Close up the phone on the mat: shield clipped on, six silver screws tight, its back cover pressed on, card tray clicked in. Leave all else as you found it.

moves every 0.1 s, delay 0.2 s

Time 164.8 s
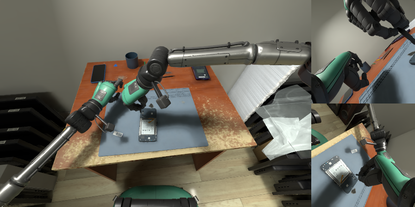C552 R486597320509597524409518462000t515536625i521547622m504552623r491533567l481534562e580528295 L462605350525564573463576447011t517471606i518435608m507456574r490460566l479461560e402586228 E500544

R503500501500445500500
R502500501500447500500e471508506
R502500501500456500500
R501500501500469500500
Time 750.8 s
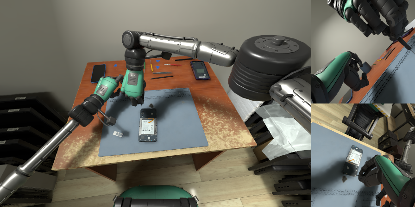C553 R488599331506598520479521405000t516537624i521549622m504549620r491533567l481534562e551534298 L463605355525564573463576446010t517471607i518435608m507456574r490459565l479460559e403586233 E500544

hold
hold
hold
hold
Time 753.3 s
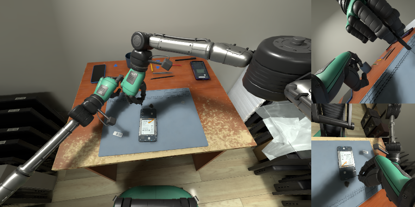C552 R487599331517598514433522429000t516537624i521549622m504548619r491533567l481534562e560534298 L463605355525564573463576446010t517471607i518435608m507456574r490459565l479460559e403586234 E500544

R499500500500512500500
R499499500500512501500e507495500
R500499500500511500500
R500500501500509500500
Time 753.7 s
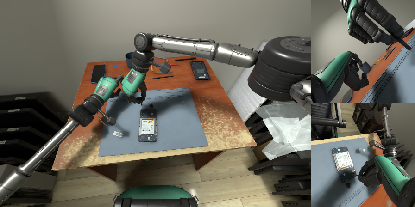C552 R487599331519598511422522442000t516537624i521549622m504548619r491533567l481534562e563534298 L463605355525564573463576446010t517471607i518435608m507456574r490459565l479460559e403586234 E500544

R499500500500507500500
hold
hold
hold
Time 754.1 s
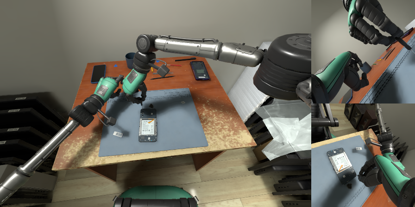C552 R486599331520598509415521451000t516537624i521549622m504549620r491533567l481534562e565533298 L463605356525564573463576446010t517471607i518435608m507456574r490459565l479460559e403586234 E500544

hold
R501499500500502500500
R501499500500504500500
R500499500501507500500
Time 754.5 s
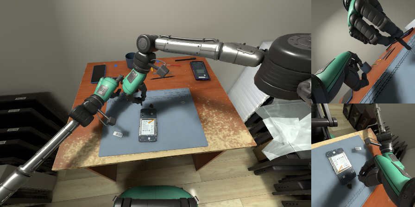C552 R487599331520598508415521452000t516537624i521549622m504549620r491533567l481534562e565533298 L463605355525564573463576446010t517471607i518435608m507456574r490459565l479460559e403586234 E500544

R499500500500507500500
R499500500500505500500
hold
hold
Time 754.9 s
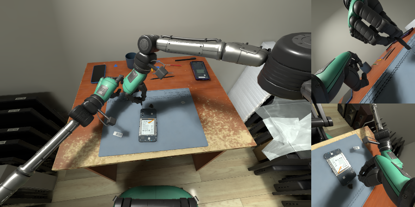C552 R486599331521598507411522460000t516537624i521549622m504549620r491533567l481534562e566533298 L463605355525564573463576446010t517471607i518435608m507456574r490459565l479460559e403586234 E500544

R500499501500501500500
R500499501499501501500
R500498500499498501500
R501498499499492500500
R501498499500484500500
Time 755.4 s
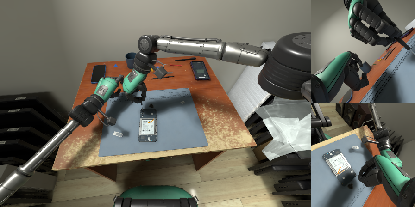C552 R486599331520598506410521461000t516537624i521549622m504549620r491533567l481534562e566533298 L463605355525564573463576446010t517471607i518435608m507456574r490459565l479460559e403586234 E500544

R501499499500477500500
R501499499500468500500e479501502
R502500499500460500500
R502500499501456500500
